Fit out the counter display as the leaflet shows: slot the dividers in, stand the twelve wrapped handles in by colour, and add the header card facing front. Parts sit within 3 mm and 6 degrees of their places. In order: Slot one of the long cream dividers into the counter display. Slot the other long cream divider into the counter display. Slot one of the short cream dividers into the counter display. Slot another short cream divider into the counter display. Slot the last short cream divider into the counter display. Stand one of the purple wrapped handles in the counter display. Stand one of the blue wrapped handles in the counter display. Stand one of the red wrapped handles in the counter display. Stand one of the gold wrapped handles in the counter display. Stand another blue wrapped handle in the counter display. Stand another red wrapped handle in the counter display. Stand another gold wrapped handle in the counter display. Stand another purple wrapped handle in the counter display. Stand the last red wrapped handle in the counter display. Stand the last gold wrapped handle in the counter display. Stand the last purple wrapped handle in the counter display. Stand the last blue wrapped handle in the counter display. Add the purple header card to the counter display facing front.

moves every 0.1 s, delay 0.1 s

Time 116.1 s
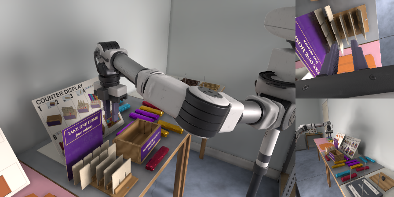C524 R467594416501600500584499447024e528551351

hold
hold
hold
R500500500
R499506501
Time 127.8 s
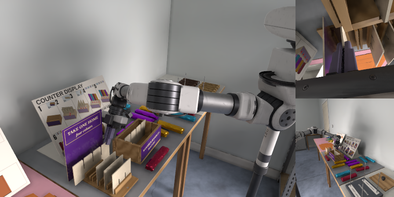C524 R459635440475587457586500449002e512557387

R503466504
R503460505
R503457505
R504455504
R509454500
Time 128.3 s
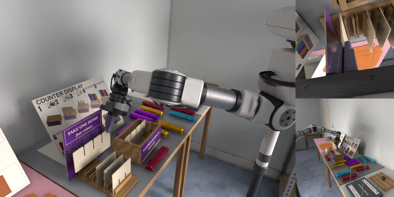C524 R461617442475587458586500449002e514547387

R516456498501499500500
R526468509e506484497
R535483525501499499500
R541495538500499499500
R542499542500498499500
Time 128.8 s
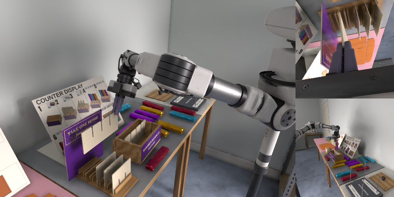C524 R473602448475588458587500450002e517539388

R543500543
R543500543501498499500
R543500543
R542500543501498500500
R541500545501499500500
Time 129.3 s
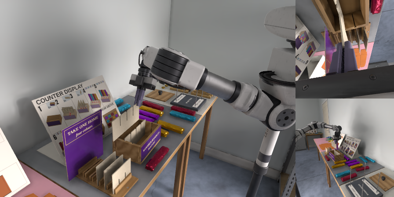C524 R495602469477588458588500452002e516539406

R538500545501499499500
R533501544501499499500
R526503539
R515511524502499500500
R505517507
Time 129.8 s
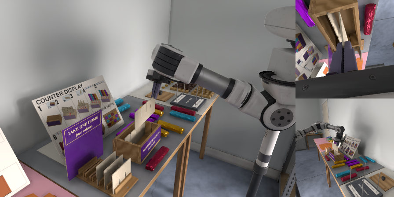C524 R512602490479589459589500454002e518542424

R499514498
R499506498
hold
hold
hold
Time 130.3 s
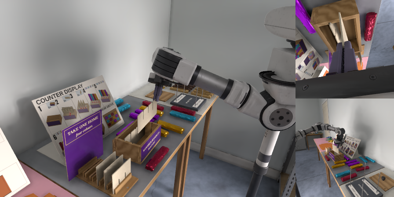C524 R513607490479589460589501455002e517544424

hold
R493501487
R487503475500500499500
R485505471
R490506478
R495508489
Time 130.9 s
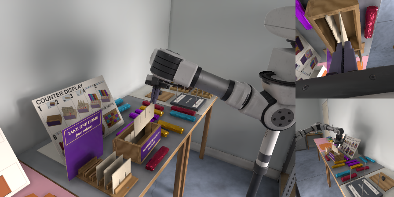C524 R508608482480590461589500455002e515543414

R499509496
R500510500
R500511500
R499509499
R499507498
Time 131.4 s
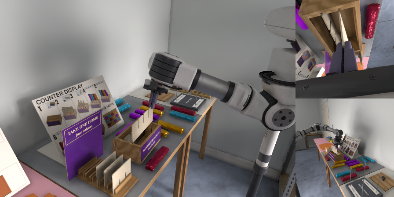C524 R507613480480590460589500455002e514546414

R499507499
R500510500499500501500
R501519501498500501500
R501527502497500502500
R501532502497500501500
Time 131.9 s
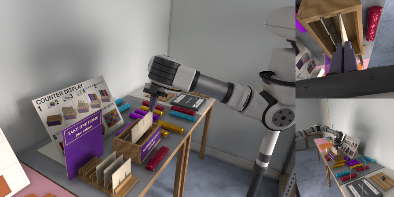C524 R507619480479589459589500455002e514549416

R501532502498501501500
R501527501499500501500
R501522501499500501500
R501514500
R501509500
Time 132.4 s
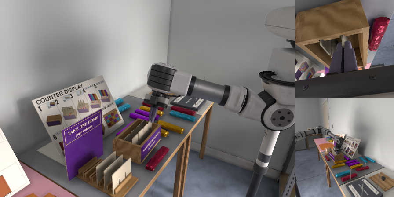C524 R507633480478587456589500455002e513556420

hold
hold
hold
R500500500500500499520
hold
hold
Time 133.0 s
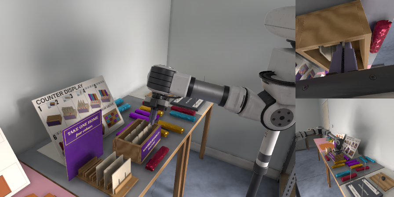C524 R507634480478587456589500455002e513556420

hold
hold
hold
hold
hold
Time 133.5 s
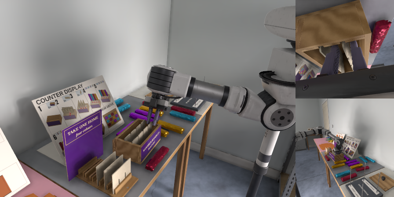C524 R507634480478587456589500455022e513556420

R500488500
R498477498501500500503
R493475490503501499500
R488482479504501497500
R480489468506501496500
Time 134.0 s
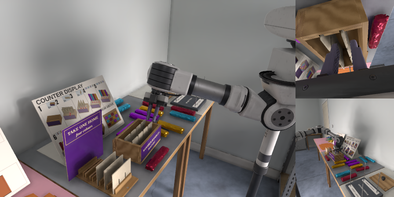C524 R506627478478588459589500454025e513551413

R475495460508501496500
R472498455508501495500
R471499453509501495500
R471499453509501495500
R471500452509501495500
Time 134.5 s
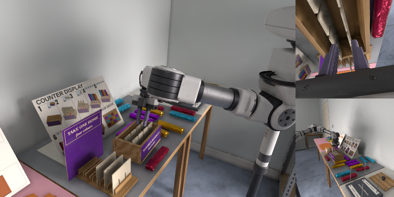C524 R492625457485595472588499452025e514550383

R471499452509501495500
R470499452509501495500e516511450
R470499453509501495500e517513455
R471499453508501495500e517512461
R471499453509501495500e517512465
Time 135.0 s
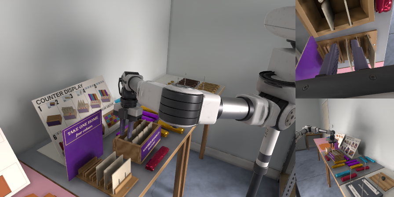C524 R477624434494599487587499450025e522555359

R472499454509501496500e516512470
R475500459507501496500e513512477
R481499469505501497500
R489499483503501499500
R496500493
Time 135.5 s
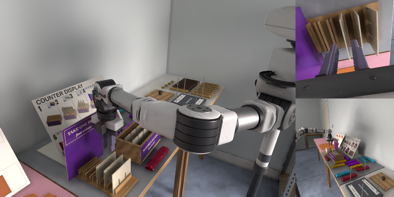C524 R465623414501600500586499448025e527560349

R500500499500500500500
hold
hold
R500511500
R500521500
R500526500
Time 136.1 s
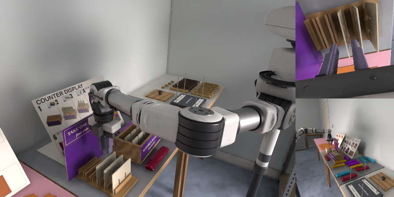C524 R464626413501600500586500448025e527562348

R500523501
R500520500
R500517500
R500511500
hold
